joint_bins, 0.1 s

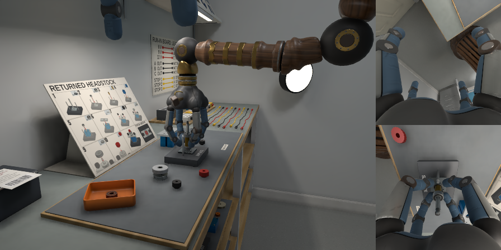R joints 7 2 11 92 0 -94 37, 534 -385 77, 0 1 -100, 57 -82 0, 38, tips 0 -29 179, 29 0 179, 0 29 179, -29 0 179. L joints -66 62 96 120 -63 -99 37, 559 205 368, 0 0 -100, 0 -100 0, 195, tips 0 110 179, 110 0 179, 0 -110 179, -110 0 179. Torso joints 681. Base. Camera 412 435 322, 14 -96 -23, -99 -15 0

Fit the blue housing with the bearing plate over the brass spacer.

128 128 128 131 128 126 128 50 128 128 128 128 128 128 128 128 128 128 128 128 128 128 128 128 128 128 128 255 128 128 128 128 128 128 128 128 128 128 128 128 128 128 128 128
